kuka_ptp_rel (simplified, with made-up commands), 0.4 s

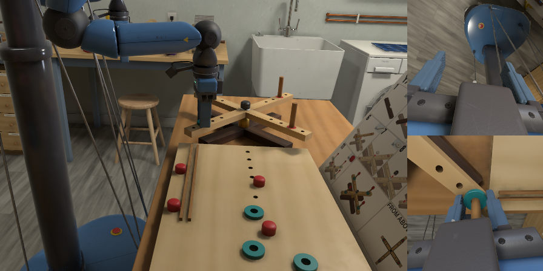R joints 7 -22 114 0 -92 8, 299 -241 85, 0 0 -100, -26 -97 0, 37. L joints -7 -46 141 0 -96 7, 165 205 176, 0 0 -100, 0 -100 0, 94. Torso joints 840. Base. Camera -48 -1035 438, 36 83 -42, 92 -39 3

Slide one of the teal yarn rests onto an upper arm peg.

R: PTP_REL {A1 -0.06, A2 0.25, A3 0.87, A4 -0.01, A5 -1.17, A6 0.07}
R: GRIP(53.8)
L: PTP_REL {A1 0.03, A2 0.08, A3 -0.03, A4 0.00, A5 -0.07, A6 -0.03}
